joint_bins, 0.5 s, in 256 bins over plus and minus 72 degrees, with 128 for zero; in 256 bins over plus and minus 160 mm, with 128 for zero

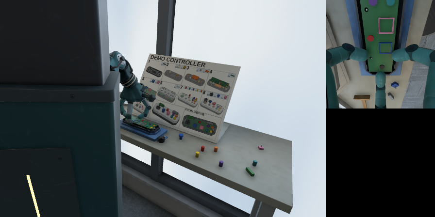R joints 20 -14 123 -29 -82 -132, 304 -136 27, 1 2 -100, -33 94 1, 43, tips 0 -31 136, 26 15 136, -25 15 136. Torso joints 660. Base. Camera -400 -141 376, 91 -15 -38, -14 -99 6

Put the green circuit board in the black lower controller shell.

128 128 128 128 128 128 81 128 125 130 131 131 129 126 131 129 128 128 128 128
